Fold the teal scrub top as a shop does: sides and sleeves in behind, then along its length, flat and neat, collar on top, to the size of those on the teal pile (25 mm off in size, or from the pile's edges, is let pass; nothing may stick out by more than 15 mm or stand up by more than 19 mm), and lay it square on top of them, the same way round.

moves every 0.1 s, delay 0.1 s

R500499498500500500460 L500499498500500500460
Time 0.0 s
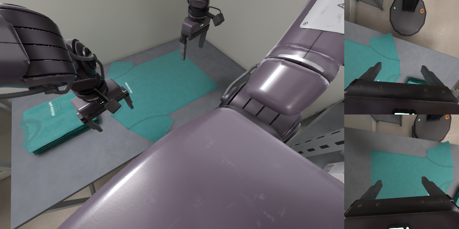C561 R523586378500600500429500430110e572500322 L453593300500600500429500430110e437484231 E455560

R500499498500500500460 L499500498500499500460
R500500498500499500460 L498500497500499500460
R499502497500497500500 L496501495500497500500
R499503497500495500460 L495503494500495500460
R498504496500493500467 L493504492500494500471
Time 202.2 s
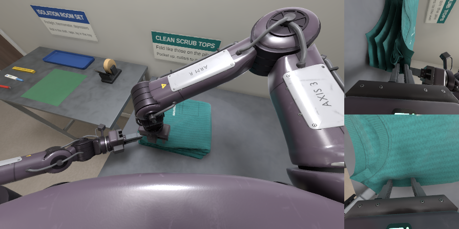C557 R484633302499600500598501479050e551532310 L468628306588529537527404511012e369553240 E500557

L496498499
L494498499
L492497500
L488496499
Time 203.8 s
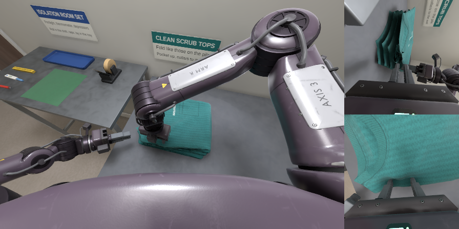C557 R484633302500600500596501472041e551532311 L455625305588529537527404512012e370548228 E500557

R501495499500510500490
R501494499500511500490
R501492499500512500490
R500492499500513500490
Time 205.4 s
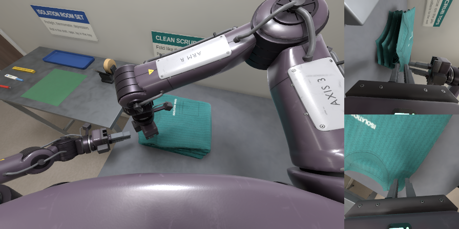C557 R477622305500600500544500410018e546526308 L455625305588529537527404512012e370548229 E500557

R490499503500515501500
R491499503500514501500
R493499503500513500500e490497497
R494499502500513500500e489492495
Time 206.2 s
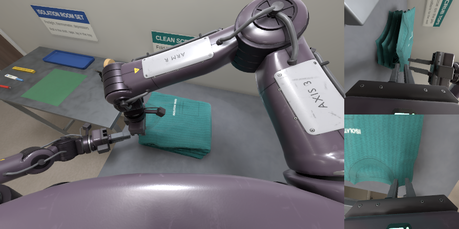C557 R470623308500600499504499400018e540527307 L455625305588529537527404512012e370548229 E500557

R498504500500509500500
R499504499500508500500
R500503499500505500500
hold
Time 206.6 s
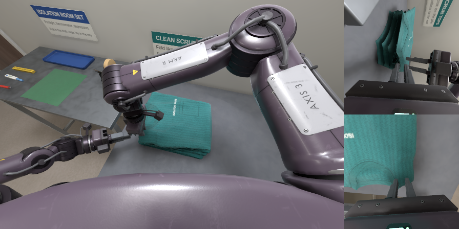C557 R469625308500600499491499400018e539530308 L455625305588529537527404512012e370548229 E500557

R501500499501501501500
hold
R501499499500500500500
hold
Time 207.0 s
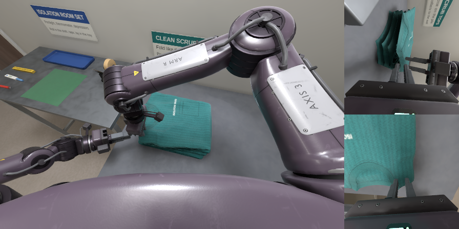C557 R468625309499600500490500401018e539531308 L455625305588529537527404512012e370548229 E500557

hold
R501500499
R500502498
R500504498
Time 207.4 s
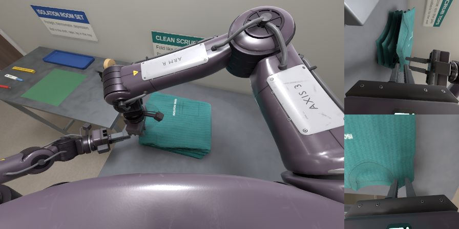C557 R468626309500600500490500401018e539531308 L455625305588529537527404512012e370548229 E500557

R500504498
R500504498501499500500
R500505498
R501505498500500500500
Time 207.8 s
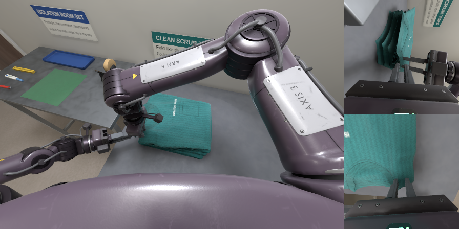C557 R468627308500600500490500400018e538532308 L455625305588529537527404512012e370548229 E500557

R501505499
R501505499
R501505499
R501505500
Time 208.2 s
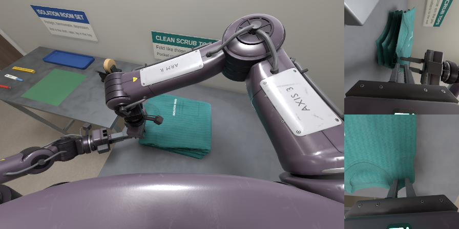C557 R468630308500600500491500400018e537534308 L455625305588529537527404512012e370548229 E500557

R501505499
R501505499
R501504499
R501504499
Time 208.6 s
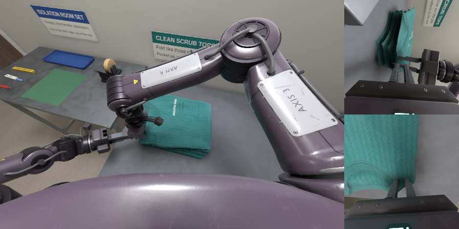C557 R468633308500600500490500400018e537535309 L455625305588529537527404512012e370548229 E500557

R501505499e497500499
R501505499
R501505498
R501507498
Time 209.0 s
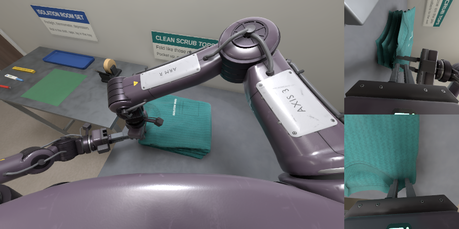C557 R468634308500600500490500400018e536535308 L455625305588529537527404512012e370548229 E500557

R501500500500500500500
R501499499
hold
hold
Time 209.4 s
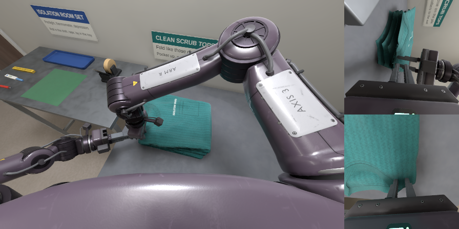C557 R468633308500600501490501400018e536535308 L455625305588529537527404512012e370548229 E500557

hold
hold
R501501498499499500540
R501500498499497500540
R501498498500494500540
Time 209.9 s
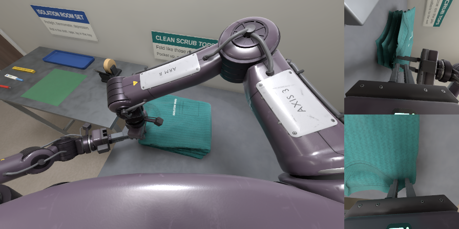C557 R468633308500600500491500400018e536535308 L455625305588529537527404512012e370548229 E500557

R501494498500492501540
R501491498500492501540
R501488500500491500540
R502487500500490500540
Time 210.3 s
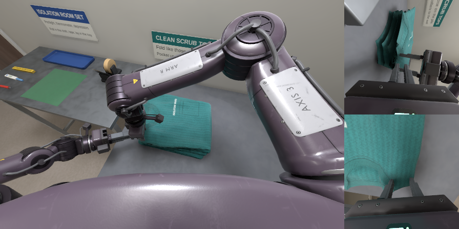C557 R468631308500600500501500400042e537533308 L455625305588529537527404512012e370548228 E500557

R502486501500489500533
R503485503500489500500
R506484509500488500500
R508484514500487500500
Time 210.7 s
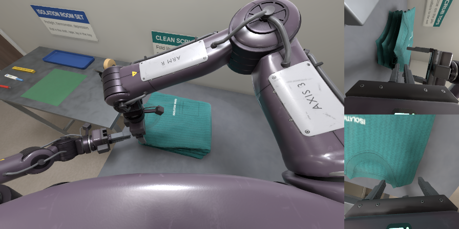C557 R469624309500600500520500402089e538528307 L455625305588529537527404512012e370548229 E500557

R509487518500487500500
R510491520500487500500
R510493521500487500500e503490497
R511495522500487500500
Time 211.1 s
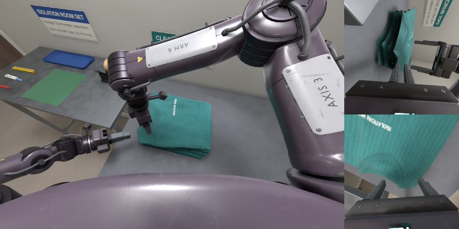C557 R472620317500600500537500407089e541523306 L455625305588529537527404512012e370548229 E500557

R511496522500486500500
R511497523500486500500
R511497524500486500500
R512497525500486500500
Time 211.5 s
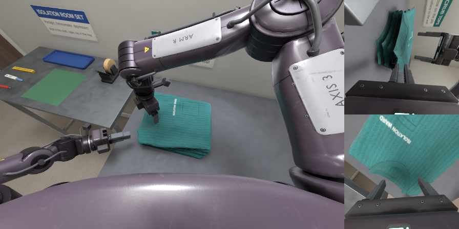C557 R477618328500600499558499419089e543520306 L455625305588529537527404512012e370548228 E500557

R512497525500486500500
R511498525500486500500
R511498524501486500500
R511498524501486500500
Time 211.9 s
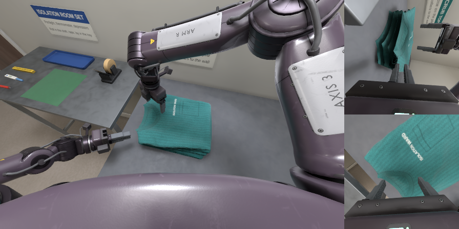C557 R482617340501600499574499433089e543519305 L455625305588529537527404512012e370548228 E500557

R511499523500487500500
R511499521500487500500
R510500520500488500500
R509501519500488500500e495508502
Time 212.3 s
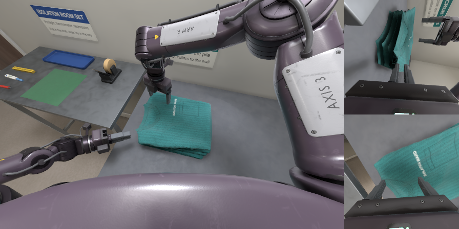C557 R486617350501600499586499450089e542519305 L455625305588529537527404512012e370548228 E500557

R508502516500489501500e497511504
R508503515501490500500e497512504
R508503514501490500500e495512503
R506502512500491500500e494511502
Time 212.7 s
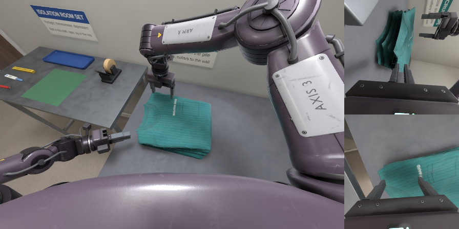C557 R489619358501600499594499465089e540523306 L455625305588529537527404512012e370548228 E500557

R506501509500492500500e494509502
R505501507500493500500e495507501
R503502504500496500500e496508501
R502501502
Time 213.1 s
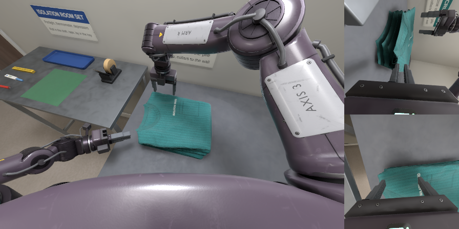C557 R491620362501600499597499476089e539526307 L455625305588529537527404512012e370548228 E500557

hold
hold
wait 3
R502499498
hold
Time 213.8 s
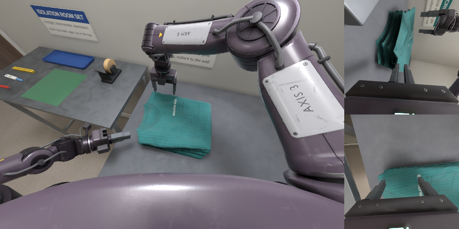C557 R492620363501600499597499476089e539527307 L455625305588529537527404512012e370548228 E500557

hold
hold
R501501499
R501503498501499501500
R501504498
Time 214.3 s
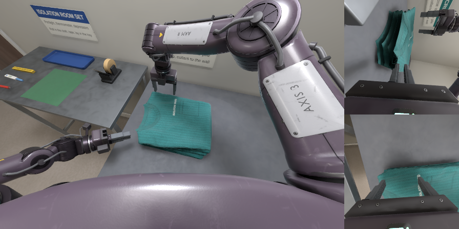C557 R492620363501600499597499476089e539527307 L455625305588529537527404512012e370548228 E500557

R501504498
R500505498
R500505498
R501505499
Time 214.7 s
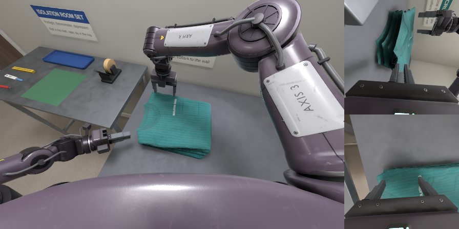C557 R491623362500600500597500477089e540528307 L455625305588529537527404512012e370548228 E500557

R501505499
R501505499
R502505499e499509502
R502505498e500509502
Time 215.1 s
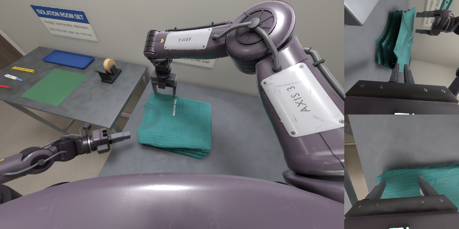C557 R491625362500600500597500477089e540529308 L455625305588529537527404512012e370548228 E500557

R501505498e500509502
R501504499
R501505499
R501505499
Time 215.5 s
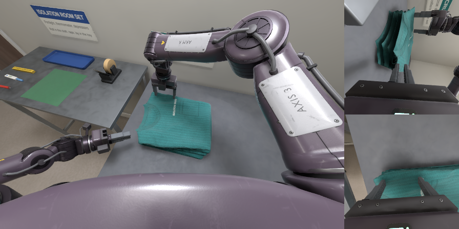C557 R491628362500600500597500477089e540533309 L455625305588529537527404512012e370548228 E500557

R501505499
R501505498
R501505498
R501504499
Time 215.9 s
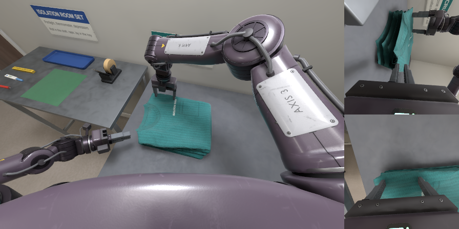C557 R491630362500600500597500477089e540534309 L455625305588529537527404512012e370548228 E500557

R501504499
R501505498
R502505498e499508501
R502505499e499509501
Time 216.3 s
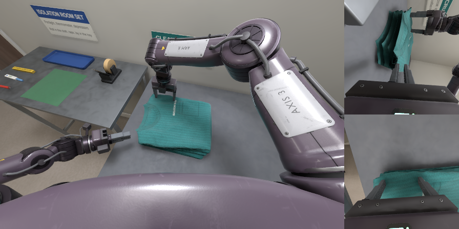C557 R491632362500600500597500477089e540536309 L455625305588529537527404512012e370548228 E500557

R501505499e498509501
R501504499e498508501
R501506499e496506500
R501507499e497505500
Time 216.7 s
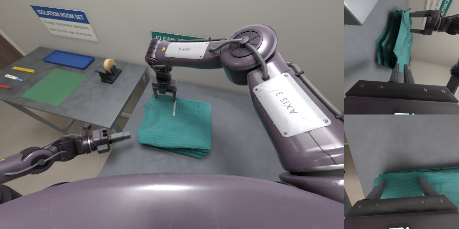C557 R491634363500600500597500477089e540538310 L455625305588529537527404511012e370548229 E500557

R501499499
hold
hold
hold
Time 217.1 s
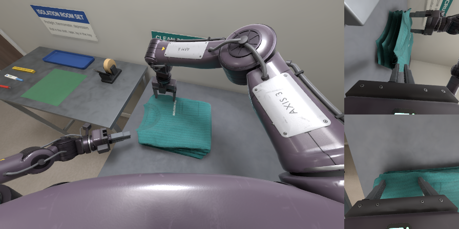C557 R491633363500600500597500477089e540538310 L455625305588529537527404512012e370548228 E500557

hold
hold
R501500498 L501499499500501503540
R501498498 L501497499500502505540
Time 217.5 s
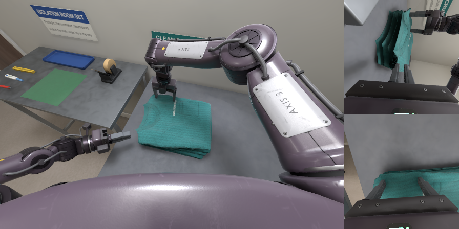C557 R491633363500600500597500477089e540538310 L455625305588530537528405512012e370548228 E500557

R502495499 L502494499499503507540
R502491499 L503492498499503508540
R501488498 L504491497500504509540
R502487498 L505489497500504509540
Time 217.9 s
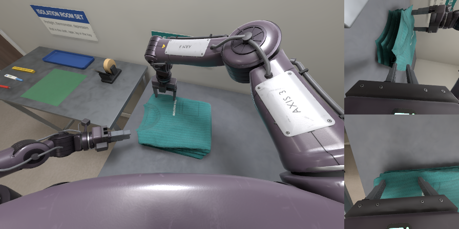C557 R492631362500600500597500477089e541537310 L456623305586538533537408511024e370546225 E500557

R504486499 L506489498499504510540
R507486500 L508490498499505511538
R512486500 L510491498499505511500
R518487500 L513492498499505511500
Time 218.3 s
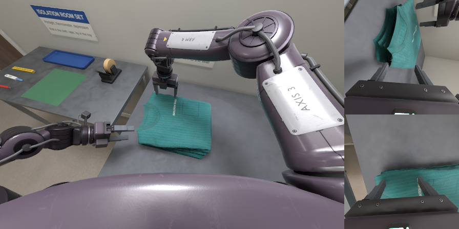C557 R493625363500600500597500477089e542533309 L458618304581553526553416509080e370546224 E500557

R522490501 L517493498499505512500
R523495501500501500500 L520494498499505512500
R524498500 L522495498499505512500
R525499500 L523495497499505513500
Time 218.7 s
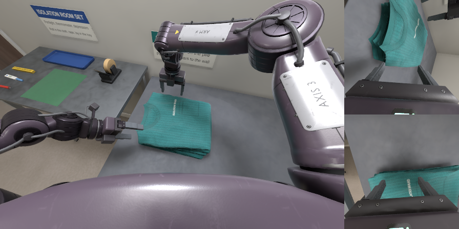C557 R501622363500600500597500476089e550529310 L464615304573565520566425506090e369548232 E500557

R526500500 L524496497499506513500
R527500499 L525498497499506513500
R527500499 L524500497499505513500
R527500499 L523501496499505513500
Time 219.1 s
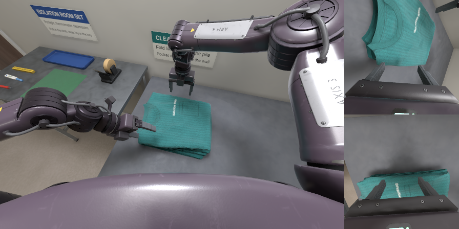C557 R513622363500600500597500476089e559528309 L476614302558580513581441500090e370552253 E500557

R526500499 L522501496499506513500
R525500498 L521501496499506513500
R524500498500501501500 L521501497499505513500
R522501499 L521501496499505513500
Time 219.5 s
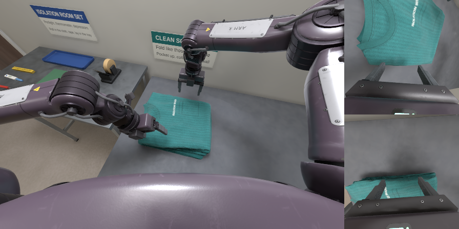C557 R524622363500600500597500476089e568527308 L485615301542590507591458493090e382552280 E500557

R521504499e505502501 L520501496499505512500e544481543
R520507499 L518501496499505511500e543472534
R517510498 L516501496499505511500e544472528
R514511497 L515501496499505511500e543475523
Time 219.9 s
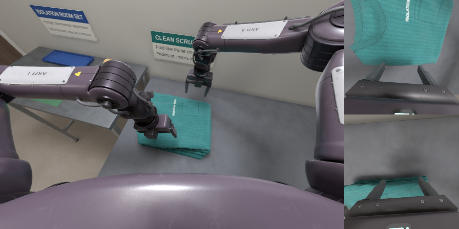C557 R533624363499600500597501475089e574526306 L493615300525597503596475487090e400544299 E500557

R510511498 L513501497499504510500e541474516
R506511498 L511501497499504509500e536477511
R502509499 L508500497500504508500e532480507
R500507499 L506500498500503508500e530483505
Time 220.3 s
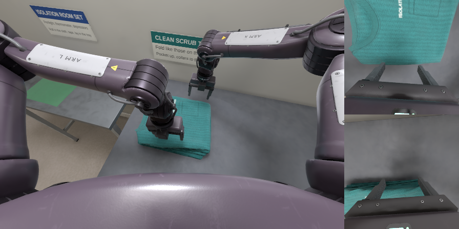C557 R537630363499600500597501475089e577529306 L498616299510599501598490481090e418533307 E500557

R500506498 L504501498499503507500e524488503
R500503498 L502500498499503506500e519489501
R500501499
hold
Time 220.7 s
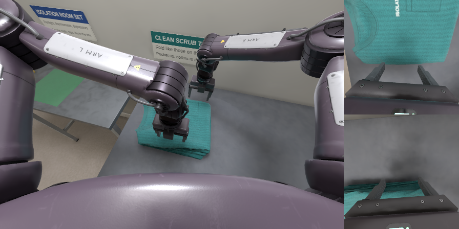C557 R537632363499600500597501475089e577531307 L500617299500600500597500476090e429526308 E500557

hold
hold
hold
hold
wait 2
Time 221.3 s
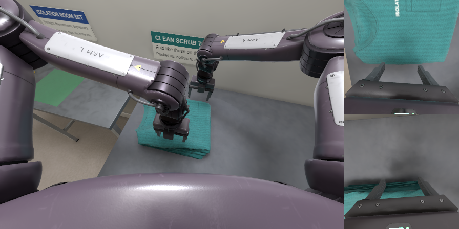C557 R537632363499600500597501475089e577531307 L500617299500600500597500476090e430526308 E500557

R498499499 L498500499
hold
hold
hold
hold
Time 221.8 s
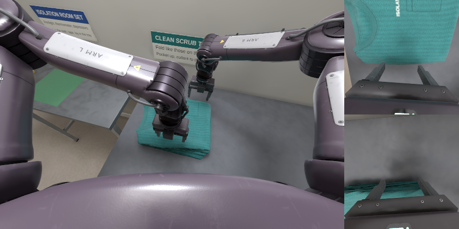C557 R536632363499600500597501475089e577531307 L499617299500600500597500476090e430526308 E500557

R499501498
R499504499500500499500
R499505499
R500505499
R500505498e500509502
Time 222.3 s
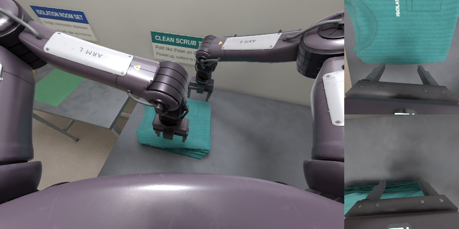C557 R536634363500600500597500475089e576532307 L499617299500600500597500476090e430526308 E500557

R500505498e500509502
R500505498e499508502
R500505499e498507502
R500505499e497506502
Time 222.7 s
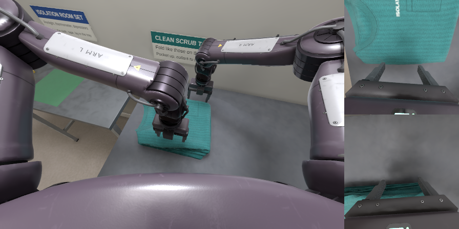C557 R536637363500600500597500475089e577535308 L499617299500600500597500476090e430526308 E500557

R499504499e497506502
R499504498
R499504497
R499503496
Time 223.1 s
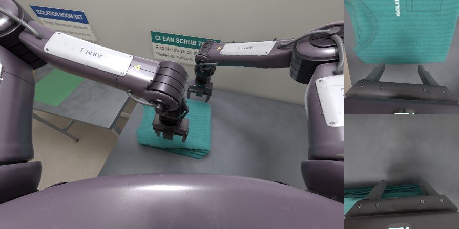C557 R536639363500600500597500475089e577536308 L499617299500600500597500476090e430526308 E500557

R499501495
R499499494
R498499494
R498499493
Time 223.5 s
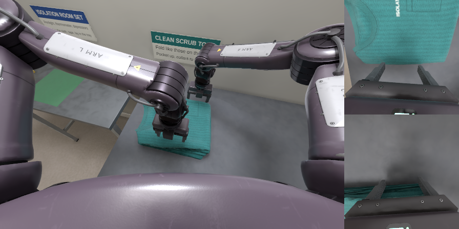C557 R536640361500600500597500475089e578537308 L499617299500600500597500476090e430526308 E500557

R497499493500501500500
R497499493
R498500493
R499500493
